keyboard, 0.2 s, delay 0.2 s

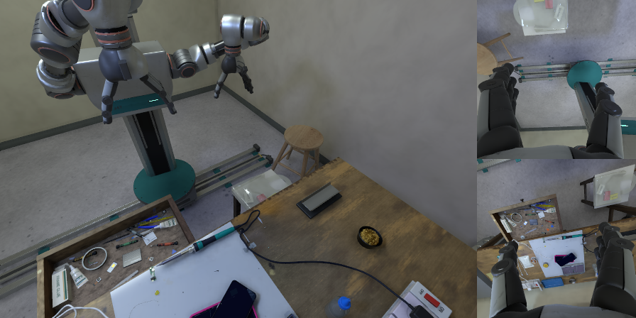R -238 281 463, 0 100 0, 90 0 43, 126, tips 0 -75 145, 23 74 147, 0 74 147, -23 74 147. L -18 418 847, 0 100 0, -90 0 -43, 126, tips 0 76 145, 23 -74 147, 0 -74 147, -23 -74 147. Base. Camera 1437, 1 69 72, 100 -1 0

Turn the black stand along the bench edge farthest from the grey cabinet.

B -8 35 -6.2
